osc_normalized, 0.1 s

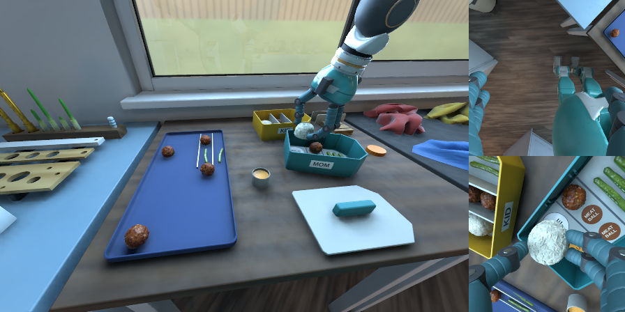R 299 -470 87, 29 -8 -95, -92 24 -30, 39, tips 0 -28 145, 12 28 146, -12 28 147. L 298 239 425, 0 0 -100, 0 -100 0, 126, tips 0 75 145, 12 -74 147, -12 -74 147. Base. Head -46 36. Camera 169 -63 266, 57 -58 -58, -72 -70 0

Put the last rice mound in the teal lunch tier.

[0.002, 0.004, -0.059, 0.000, 0.000, 0.000, 0.61, 0.000, 0.000, 0.000, 0.000, 0.000, 0.000, 0.000, 0.000, 0.000, 0.000, 0.000, 0.000, 0.000, 0.000, 0.000, -1.00, 0.000, 0.000, 0.000, 0.000, 0.000, 0.000, 0.000, 0.000, 0.000, 0.000, 0.000, 0.000, 0.000, 0.000]
